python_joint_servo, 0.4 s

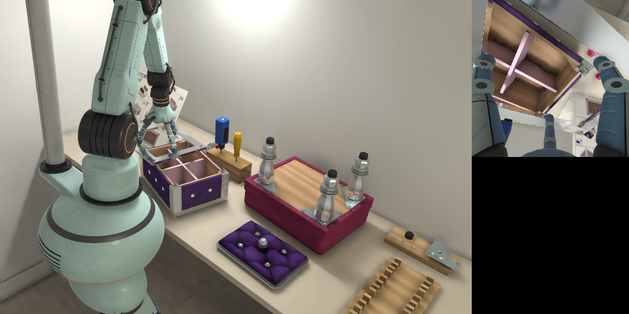R joints -32 25 125 -5 27 -42, 335 212 179, 0 0 -100, 21 98 0, 142, tips 0 -95 141, 72 38 146, -71 39 147. Torso joints 321. Base. Camera -496 -825 903, 67 54 -51, 66 -75 6
arm.servo_j([-0.560, 0.435, 2.179, -0.080, 0.469, -0.728])
arm.gripper.move(0.142)
arm.move_thumb(0.000, -0.095, 0.141)
arm.move_index(0.072, 0.038, 0.146)
arm.move_middle(-0.071, 0.039, 0.147)
torso.move(0.321)
base.move(0.000, 0.000, 0.000)

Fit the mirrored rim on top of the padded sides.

arm.servo_j([-0.337, 0.380, 2.282, -0.075, 0.415, -0.906])
arm.move_thumb(0.000, -0.104, 0.134)
arm.move_index(0.093, 0.049, 0.133)
arm.move_middle(-0.092, 0.049, 0.134)
